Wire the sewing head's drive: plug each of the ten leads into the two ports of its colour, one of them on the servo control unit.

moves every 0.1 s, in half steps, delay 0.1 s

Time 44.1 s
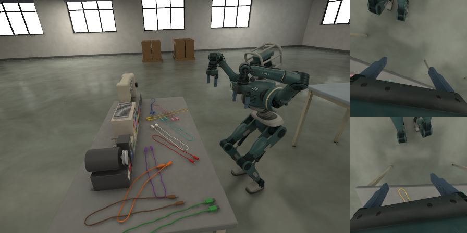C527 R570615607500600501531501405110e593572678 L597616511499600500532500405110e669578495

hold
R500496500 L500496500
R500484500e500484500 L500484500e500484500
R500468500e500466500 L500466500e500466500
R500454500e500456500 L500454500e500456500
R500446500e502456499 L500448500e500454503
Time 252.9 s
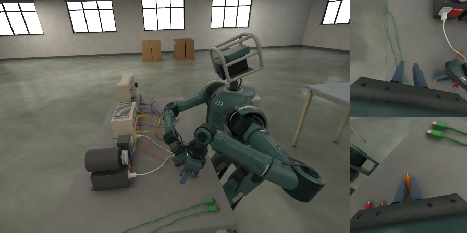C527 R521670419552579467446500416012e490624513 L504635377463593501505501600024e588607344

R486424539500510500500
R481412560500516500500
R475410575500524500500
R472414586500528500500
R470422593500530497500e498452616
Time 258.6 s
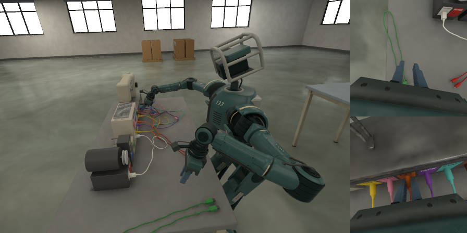C527 R423662592442581493487500599012e529610605 L504635377462593501505501600024e588607344

R502498499
R502498499
hold
R500498497
hold
R502498499498500501517
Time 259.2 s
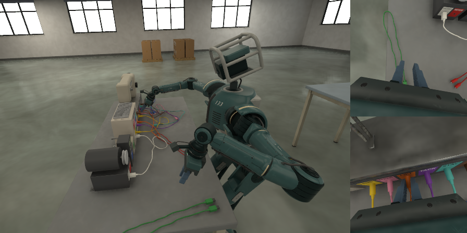C527 R423662592440579493487499599012e531610605 L504635377463593501505501600024e588607344

hold
hold
hold
L500500503500500500506
R506494500 L501502510
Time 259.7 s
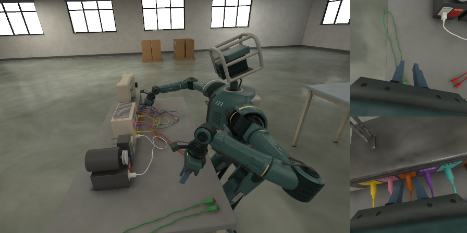C527 R424662592439579492487500599029e531610606 L504635377463593501505501600024e588607344

R516482500 L502504520500502500500
R537460491500498497500 L503508543500516500500
R561444481500496494500 L503514564500534503500
R585442463502494490500 L504516571501554504500
R600448444502490485500 L505514570503568503500
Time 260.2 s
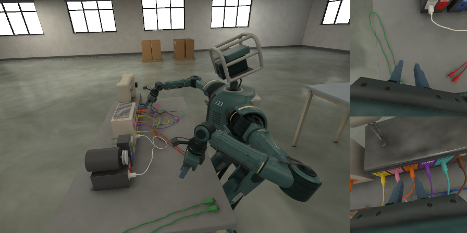C527 R434652589441581492486500599029e538607608 L504638388462592508523501597030e586606344

R605452434503488482500 L506514564504574505500
R608458432503488479500 L505514560504578505500
R608460432504488478500 L505510554504580505500
R603462433504488480500 L507510550505580503500
R595464438502490485500 L508510549505580503500
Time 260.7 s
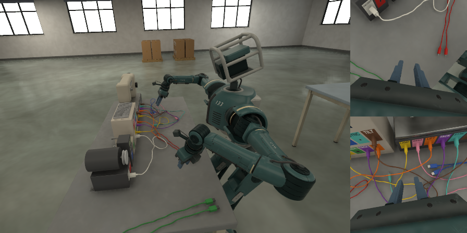C527 R463640572457590490475500597029e552604611 L506641405475591534582501558030e581604343

R583470446502492487500 L507510547505580503500
R562478461 L507510544506582500500e433478506
R543484473 L507510542506582500500e426474509
R525492483e503506500 L506508540506580500500e418478513
R512496492 L509510540506580498500e412482521
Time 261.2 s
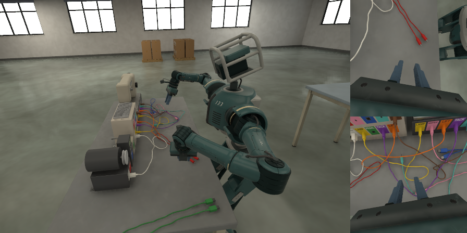C527 R481633561463592490471500596029e557603612 L508644417507588547599500484030e565599344

L507510539506582498500e405486531
L506510537506582498500e404490536
R500500500 L506510537505580496500e405494544
L506510537505580496500e406494554
L505510539505580496500e410498561
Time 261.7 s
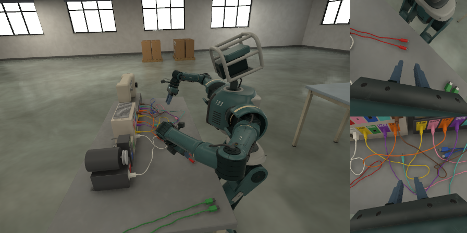C527 R481633560464593489471500596029e557604612 L510646428545585528553499415030e534596356

L505510539503578495500e413500568
L505512539500578494500e416498580
L503512540500578494500
L503512543500578494500
L501514544500576494500e439494597
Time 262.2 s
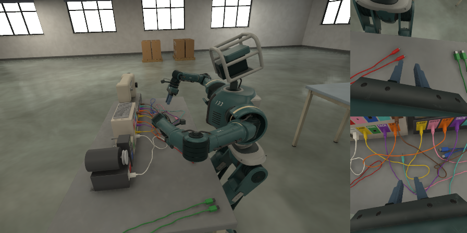C527 R481633560464593489471500596029e557604612 L511649439557581488481499402030e511596378

L501516547500574497500e450474603
L503520548499570498500e459466611
L503526546497562497500e468486600
L503532540497552497500e476510582
L506538524499532498500e485520550
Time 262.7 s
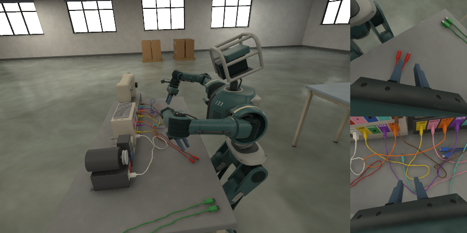C527 R481633560464593489471500596029e557604612 L511655450544579456430499429030e502592401

L505536512500514500500e493520522
L503524503e497514508
L503512500e500502500
L502504499501500502500
hold
